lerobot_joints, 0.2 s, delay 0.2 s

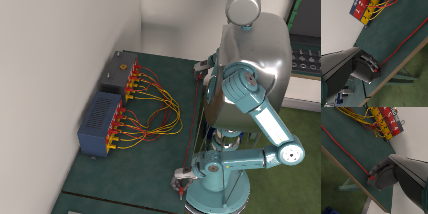R joints -51 14 6 131 -5 -41 9, 191 -322 805, 0 -21 -98, 100 4 0, 10, tips 16 33 124, 24 57 125, 6 59 125. L joints -50 14 20 126 19 -37 -9, 188 396 804, 0 21 -98, -100 3 0, 9, tips 16 -35 124, 24 -58 125, 6 -59 126. Torso joints 384. Base. Camera 181 1093 2048, 11 -67 -73, -98 -19 3
{"right_j1.pos": -50.8, "right_j2.pos": 14.5, "right_j3.pos": 5.5, "right_j4.pos": 131.0, "right_j5.pos": -4.9, "right_j6.pos": -40.8, "right_j7.pos": 9.5, "right_grip.pos": 10, "right_thumb_x.pos": 15.8, "right_thumb_y.pos": 33.5, "right_thumb_z.pos": 123.7, "right_index_x.pos": 24.2, "right_index_y.pos": 57.5, "right_index_z.pos": 125.2, "right_middle_x.pos": 6.2, "right_middle_y.pos": 58.6, "right_middle_z.pos": 125.2, "left_j1.pos": -50.5, "left_j2.pos": 14.5, "left_j3.pos": 20.2, "left_j4.pos": 125.5, "left_j5.pos": 18.5, "left_j6.pos": -37.0, "left_j7.pos": -9.2, "left_grip.pos": 10, "left_thumb_x.pos": 15.8, "left_thumb_y.pos": -34.6, "left_thumb_z.pos": 123.9, "left_index_x.pos": 24.2, "left_index_y.pos": -58.5, "left_index_z.pos": 124.9, "left_middle_x.pos": 6.1, "left_middle_y.pos": -59.5, "left_middle_z.pos": 125.6, "t1.pos": 384.2, "forward.pos": 0.0, "left.pos": 0.0, "turn_left.pos": 0.0}

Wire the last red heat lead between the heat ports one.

{"right_j1.pos": -47.8, "right_j2.pos": 32.9, "right_j3.pos": 6.0, "right_j4.pos": 137.8, "right_j5.pos": 9.3, "right_j6.pos": -47.2, "right_j7.pos": 5.3, "right_grip.pos": 0, "right_thumb_x.pos": 15.8, "right_thumb_y.pos": 40.5, "right_thumb_z.pos": 121.7, "right_index_x.pos": 23.2, "right_index_y.pos": 53.5, "right_index_z.pos": 124.2, "right_middle_x.pos": 6.2, "right_middle_y.pos": 53.6, "right_middle_z.pos": 123.2, "left_j1.pos": -53.5, "left_j2.pos": 32.4, "left_j3.pos": 21.6, "left_j4.pos": 130.5, "left_j5.pos": 31.2, "left_j6.pos": -38.8, "left_j7.pos": -12.1, "left_grip.pos": 0, "left_thumb_x.pos": 16.2, "left_thumb_y.pos": -47.1, "left_thumb_z.pos": 119.8, "left_index_x.pos": 23.1, "left_index_y.pos": -53.1, "left_index_z.pos": 123.2, "left_middle_x.pos": 6.0, "left_middle_y.pos": -51.4, "left_middle_z.pos": 122.5, "t1.pos": 384.3, "forward.pos": 0.1, "left.pos": 0.0, "turn_left.pos": 0.0}
